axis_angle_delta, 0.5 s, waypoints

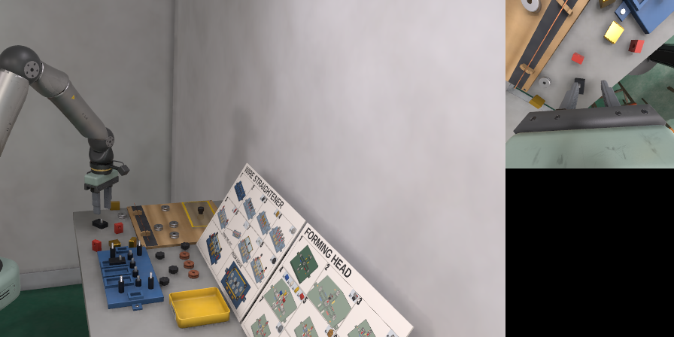R 464 -130 78, -1 0 -100, -99 10 1, 42. Base. Camera -945 -993 807, 91 25 -33, 29 -96 7

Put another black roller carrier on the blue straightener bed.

position: 3.5 3.1 -2.7; rotation: 0.00 -0.03 -1.00 12.5
base: 0.0 0.0 0.0
